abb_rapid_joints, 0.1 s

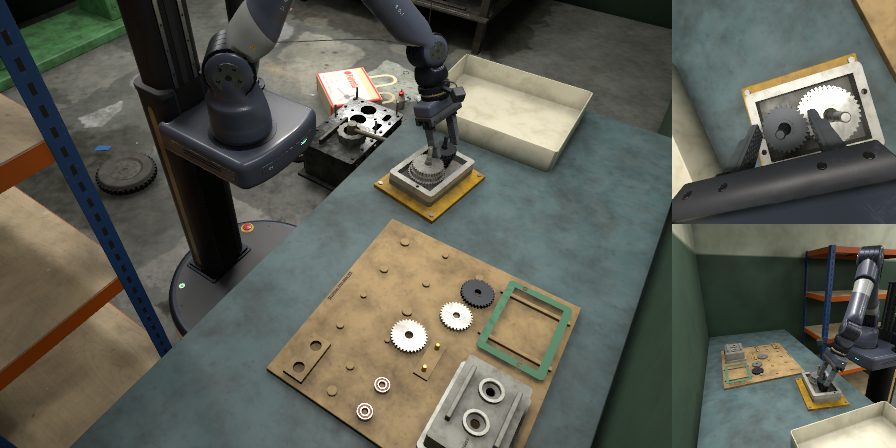R joints -37 41 97 -35 30 76, 482 234 97, 39 -7 -92, -17 -99 0, 61. Torso joints 521. Base. Camera 800 -662 811, -39 56 -73, 82 58 0
MoveAbsJ [-36.7,40.5,97.4,-35.4,30.2,75.5], vmax, fine, tool0;
g_MoveTo 61.2;
Set_torso [520.5];
Set_base [0.0,0.0,0.0];

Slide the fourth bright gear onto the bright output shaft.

MoveAbsJ [-36.9,39.9,97.3,-34.9,31.0,74.8], vmax, fine, tool0;
g_MoveTo 68.2;
Set_base [0.0,-0.1,0.0];
